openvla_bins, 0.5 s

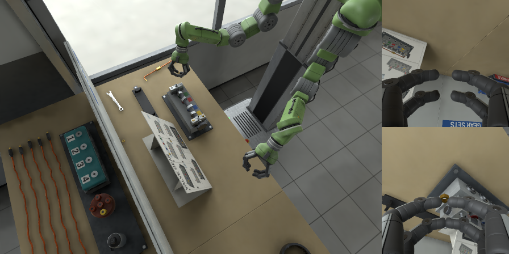R -75 -298 1261, -16 71 68, 93 34 -13, 7, tips 19 -12 130, 18 11 131, -18 6 130, -18 -6 130. L 257 193 945, -48 77 43, 78 60 -20, 17, tips 19 17 131, 18 -17 131, -18 -16 130, -18 17 131. Base. Camera 1119, 3 -46 -89

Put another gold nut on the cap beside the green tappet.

137 168 99 128 135 141 0 128 128 128 128 128 128 128 129 128 128 128 128 128 128 128 128 128 128 36 128 128 128 128 128 128 128 128 128 128 128 128 128 128 128
